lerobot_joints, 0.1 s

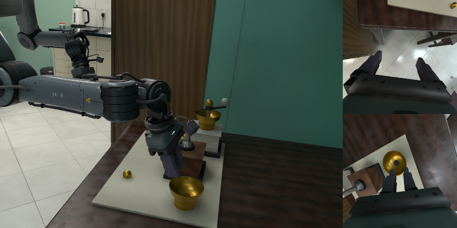R joints 27 15 19 68 -58 -73 -113, 608 -404 886, 34 5 -94, -48 -85 -22, 23. L joints -15 35 -16 129 -61 -53 -106, 315 149 885, 34 -33 -88, -45 -88 15, 94. Torso joints 507. Camera 508 -1046 1281, 11 93 -36, 99 -9 8
{"right_j1.pos": 26.7, "right_j2.pos": 15.0, "right_j3.pos": 19.1, "right_j4.pos": 67.8, "right_j5.pos": -57.6, "right_j6.pos": -72.7, "right_j7.pos": -113.5, "right_grip.pos": 24, "left_j1.pos": -14.9, "left_j2.pos": 35.4, "left_j3.pos": -16.4, "left_j4.pos": 128.9, "left_j5.pos": -60.8, "left_j6.pos": -52.9, "left_j7.pos": -106.2, "left_grip.pos": 100, "t1.pos": 506.9}

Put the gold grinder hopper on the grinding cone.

{"right_j1.pos": 26.6, "right_j2.pos": 17.2, "right_j3.pos": 17.5, "right_j4.pos": 63.0, "right_j5.pos": -53.6, "right_j6.pos": -68.0, "right_j7.pos": -114.8, "right_grip.pos": 24, "left_j1.pos": -14.8, "left_j2.pos": 35.4, "left_j3.pos": -16.3, "left_j4.pos": 128.9, "left_j5.pos": -60.9, "left_j6.pos": -52.9, "left_j7.pos": -106.1, "left_grip.pos": 100, "t1.pos": 507.0}
